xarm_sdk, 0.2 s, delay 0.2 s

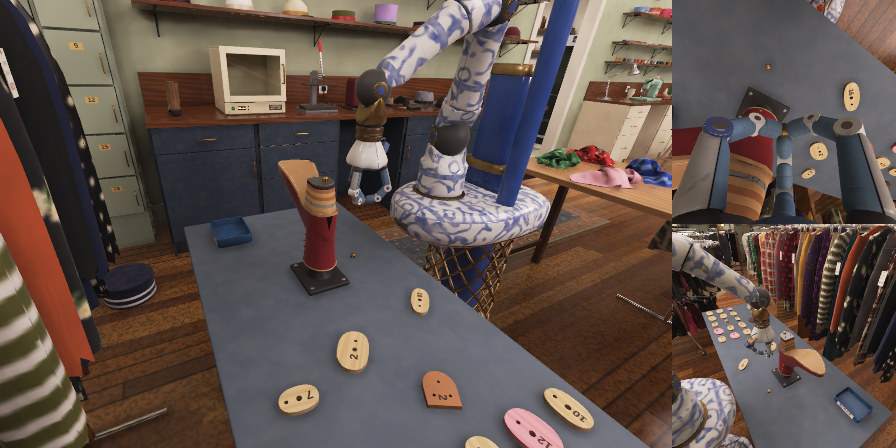R 402 93 954, 1 0 -100, 0 100 0, 7, tips 0 -11 132, 10 6 132, -10 6 132. Base. Camera 803 688 1257, -43 -78 -46, -88 47 4
arm.set_servo_cartesian([402.3, 92.9, 953.5, 179.8, 0.3, -180.0])
arm.set_gripper_position(44)
arm.move_thumb(0.0, -11.5, 131.6)
arm.move_index(10.3, 6.0, 131.9)
arm.move_middle(-9.8, 6.1, 131.8)
base.move(0.0, 0.0, 0.0)

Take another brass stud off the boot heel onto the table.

arm.set_servo_cartesian([387.2, 96.2, 834.2, 179.8, 0.2, -180.1])
arm.set_gripper_position(0)
arm.move_thumb(0.0, 3.5, 120.1)
arm.move_index(-9.2, -5.8, 113.1)
arm.move_middle(9.1, -5.5, 113.5)
base.move(-0.1, 0.0, 0.0)
